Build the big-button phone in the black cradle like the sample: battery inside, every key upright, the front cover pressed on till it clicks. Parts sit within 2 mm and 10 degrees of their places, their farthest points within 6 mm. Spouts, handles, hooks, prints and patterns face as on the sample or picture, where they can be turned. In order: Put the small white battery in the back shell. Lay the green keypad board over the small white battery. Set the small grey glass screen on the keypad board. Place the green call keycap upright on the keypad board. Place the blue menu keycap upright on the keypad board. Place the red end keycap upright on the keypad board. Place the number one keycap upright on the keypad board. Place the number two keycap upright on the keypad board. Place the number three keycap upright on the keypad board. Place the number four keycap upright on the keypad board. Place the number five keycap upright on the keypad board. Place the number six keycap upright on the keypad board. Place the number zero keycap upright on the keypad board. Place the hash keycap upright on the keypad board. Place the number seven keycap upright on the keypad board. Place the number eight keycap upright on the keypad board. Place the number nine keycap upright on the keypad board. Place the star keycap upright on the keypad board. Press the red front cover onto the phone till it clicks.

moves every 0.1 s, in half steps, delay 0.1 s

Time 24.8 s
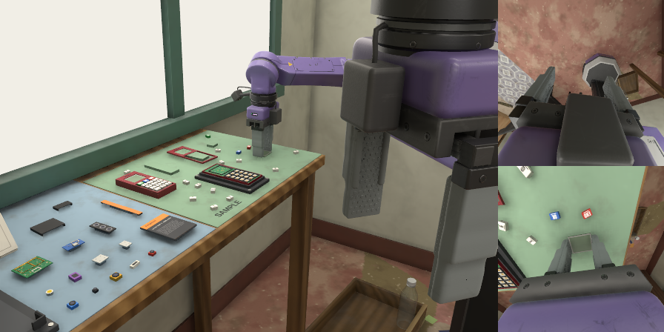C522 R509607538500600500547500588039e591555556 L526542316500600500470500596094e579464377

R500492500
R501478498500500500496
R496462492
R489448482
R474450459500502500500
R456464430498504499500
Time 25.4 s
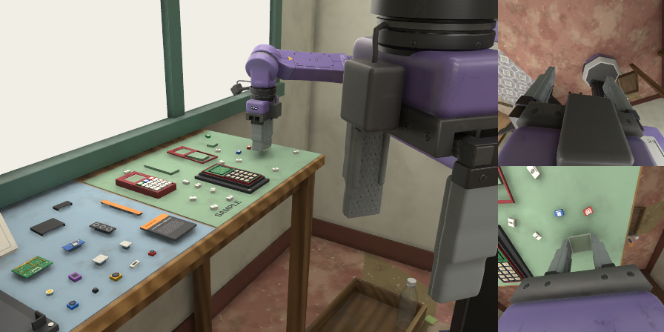C522 R508602537500600501547500588039e589554557 L526542316500600500470500596094e579464377

R440482408498506499500
R432492395498506499500
R429498391500506500500
R428500387499506502500
R431504392
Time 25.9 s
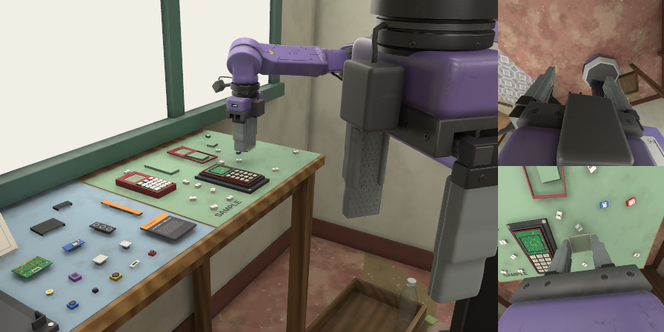C522 R496597518501600500550499587039e568549560 L526542316500600500470500596094e579464377

R437508405499506502500
R452514429e397368474
R469518456497506501500e433404473
R485522476e466454482
R495518490
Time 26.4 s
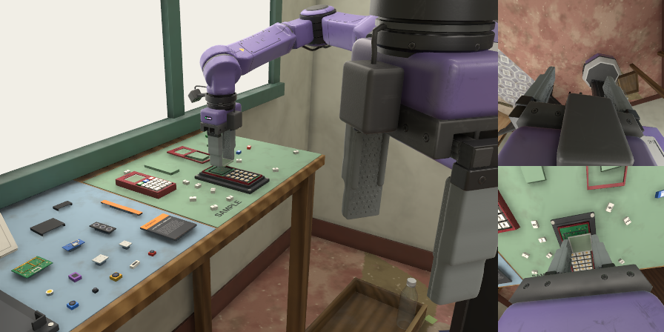C522 R484600499501600502553498585039e543526556 L525542316500600500470500596094e579464377

hold
hold
R498502499
hold
hold
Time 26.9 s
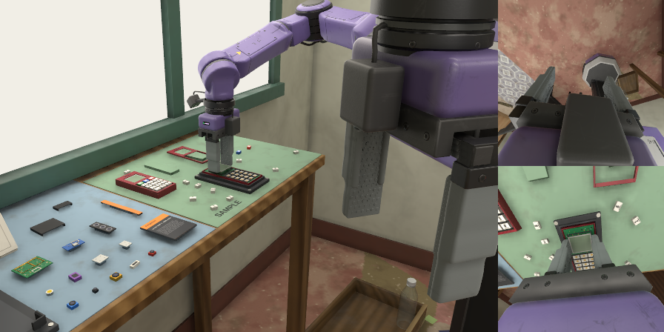C522 R483602498500600500554500584039e541523554 L526542316500600500470500596094e578464377

hold
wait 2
R500502500
R500506500
hold
R500506500
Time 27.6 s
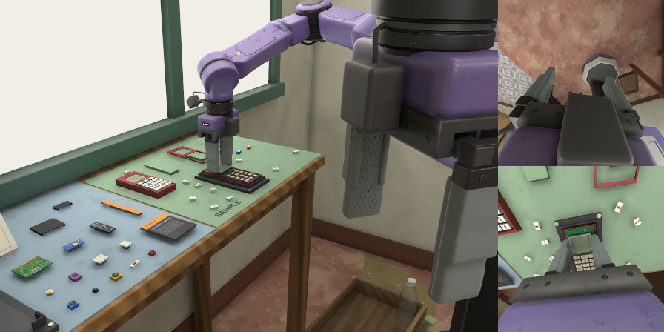C522 R483602498500600500554500584039e541523554 L526542316500600500470500596094e578464377

hold
hold
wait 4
R502502501
hold
hold
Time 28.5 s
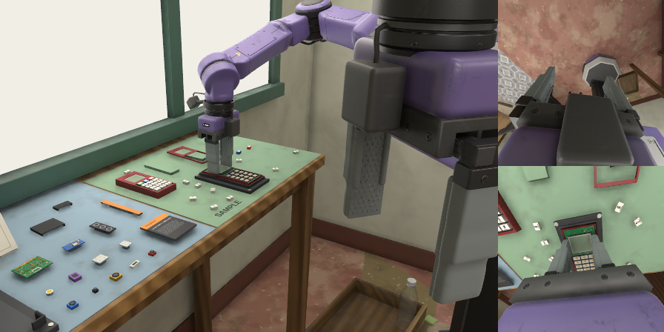C522 R483603498500600500554500584039e541523554 L526542316500600500470500596094e578464377

R502500501
R502500501
R502502501
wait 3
R500502500500500500510
R500502500500500500507
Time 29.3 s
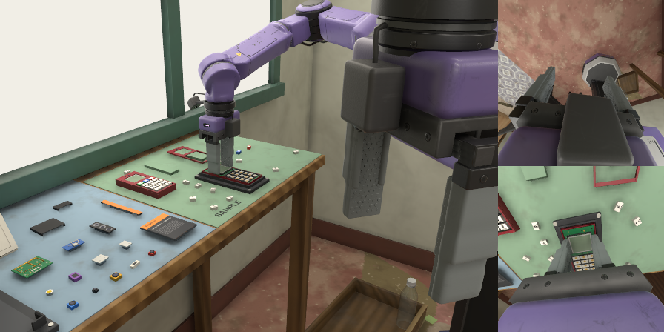C522 R484603498500600500554500584039e541524555 L526542316500600500470500596094e578464377

hold
hold
R500498500
R500488500
R501478504
R496470518500492500500
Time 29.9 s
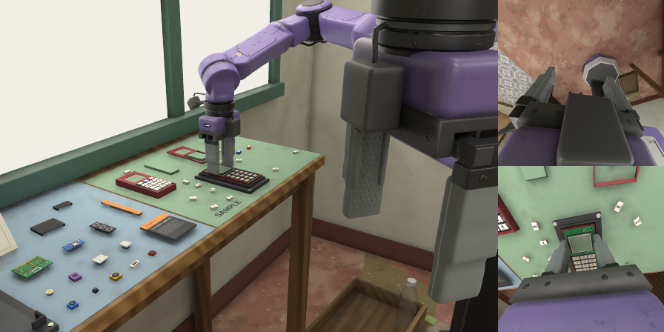C522 R484603498500600500554500584046e541524555 L526542316500600500470500596094e578464377

R493468538500482500500
R486478571500466500500
R481490601500452500477
R477498623500442500500
R476500633503438499500
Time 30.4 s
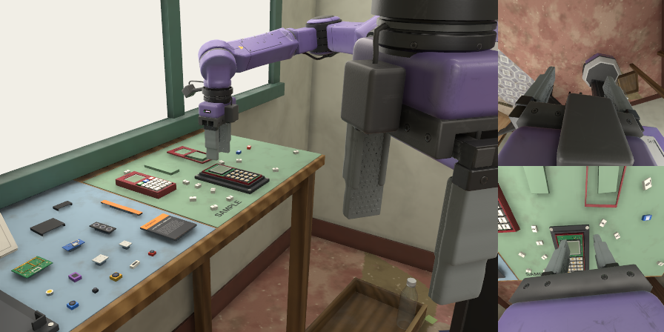C522 R481597509500600500538501592034e549536558 L526542316500600500470500596094e578464377

R477502636503436499500
R477500636503434499500
R477500638502434501500
R475500637502434501500
R475502637502434501500
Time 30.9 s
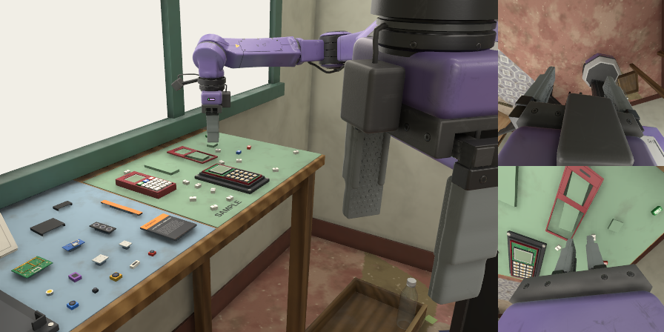C522 R476597537500600499492501600023e557543559 L526542316500600500470500596094e578464377

R473502635502436501500
R476506627502440501500
R478510615502446501500
R484518583502460501500
R490520549502476501500
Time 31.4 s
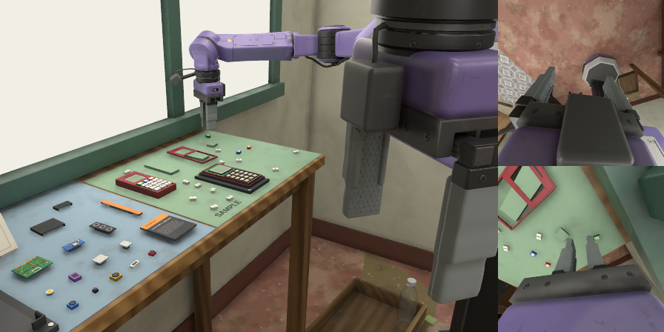C522 R471598565500600499448501586023e555538559 L526542316500600500470500596094e579464377

R495518521
R497512508502496501500
hold
hold
hold
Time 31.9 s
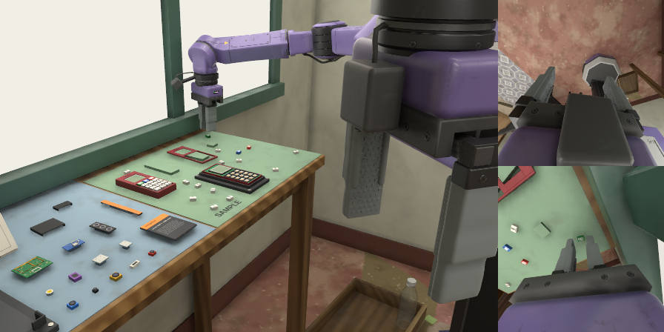C522 R470602572500600500439500579023e552536559 L526542316500600500470500596094e579464377

R500508500500494500500
R500518500500488500500
R500524500500488500500
R500524500
R500516500
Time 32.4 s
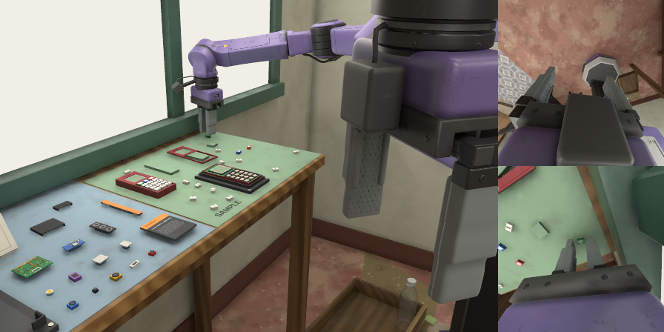C522 R470605572500600500435500576023e551536559 L526542316500600500470500596094e578464377

hold
hold
hold
R500500500500500500487
hold
hold
